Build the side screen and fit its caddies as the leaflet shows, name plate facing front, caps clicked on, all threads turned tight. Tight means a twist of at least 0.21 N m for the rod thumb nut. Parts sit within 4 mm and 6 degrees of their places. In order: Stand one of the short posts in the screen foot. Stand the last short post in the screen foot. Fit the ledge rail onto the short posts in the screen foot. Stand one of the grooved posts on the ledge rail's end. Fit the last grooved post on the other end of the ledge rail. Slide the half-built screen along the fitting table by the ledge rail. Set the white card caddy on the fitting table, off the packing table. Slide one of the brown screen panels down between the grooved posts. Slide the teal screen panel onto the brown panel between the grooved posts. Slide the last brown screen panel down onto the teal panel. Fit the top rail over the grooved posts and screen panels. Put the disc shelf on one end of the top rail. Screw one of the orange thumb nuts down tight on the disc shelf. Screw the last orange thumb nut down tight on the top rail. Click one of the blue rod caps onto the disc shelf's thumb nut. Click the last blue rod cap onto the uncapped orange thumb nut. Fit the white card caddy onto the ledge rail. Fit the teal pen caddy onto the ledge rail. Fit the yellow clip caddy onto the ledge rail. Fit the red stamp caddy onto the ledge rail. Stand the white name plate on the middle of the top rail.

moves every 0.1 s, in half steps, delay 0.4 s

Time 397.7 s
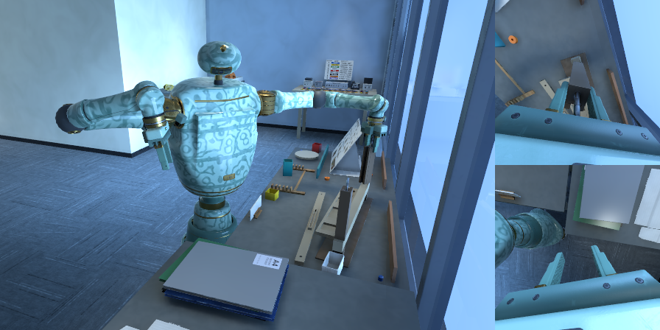C520 R441591496520598501505500400052e363559512 L651618627500600498558499419035e591564669

L498498497500464500500
L498498497500474500500
L498498497500482500500
hold
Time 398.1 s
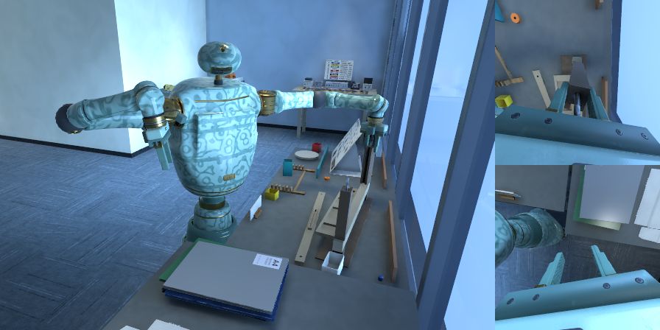C520 R441591496520598501505500400052e363559512 L651618627501600498579498439035e591564669

hold
hold
L498498497500500500516
hold
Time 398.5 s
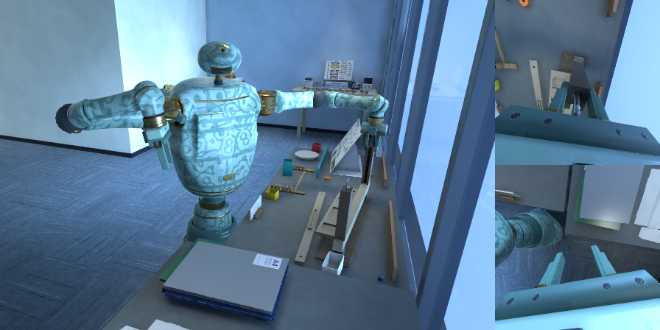C520 R441591496520598501505500400052e363559512 L651617627500600498589499454035e591564669

hold
L500500503
hold
hold
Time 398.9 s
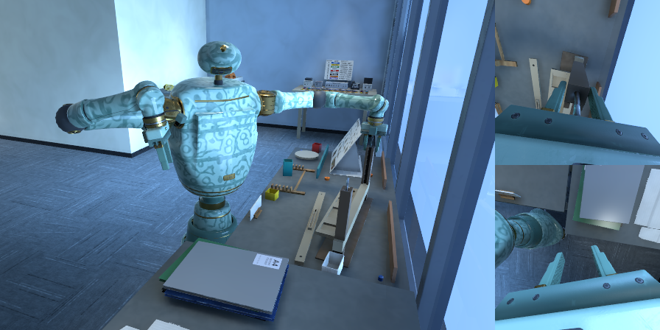C520 R441591496520598501505500400052e363559512 L651617627500600498589499454051e591564669

hold
hold
hold
hold
